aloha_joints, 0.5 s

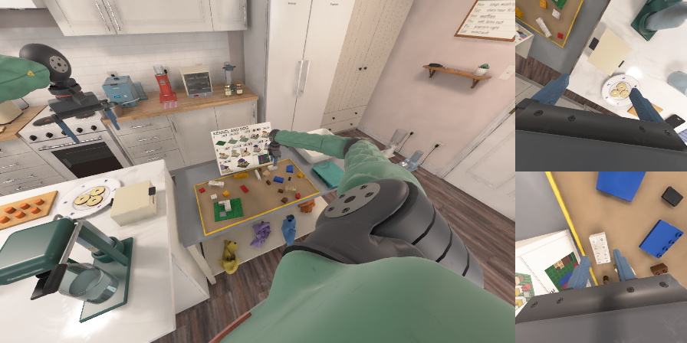R joints 33 67 -47 70 75 -71 -69, 704 -790 69, 0 0 -100, -91 41 0, 43. L joints 97 18 -89 76 -84 94 -122, 900 -36 533, 0 0 -100, 0 100 0, 110. Torso joints 867. Camera 126 -66 850, 52 -51 -69, -70 -71 0
[1.699, 0.314, -1.554, 1.325, -1.472, 1.649, -2.125, 1.00, 0.573, 1.162, -0.826, 1.217, 1.310, -1.248, -1.196, 0.39, 0.867]

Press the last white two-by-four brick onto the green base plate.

[1.699, 0.312, -1.554, 1.323, -1.472, 1.649, -2.125, 1.00, 0.565, 1.132, -0.830, 1.175, 1.297, -1.225, -1.212, 0.39, 0.867]
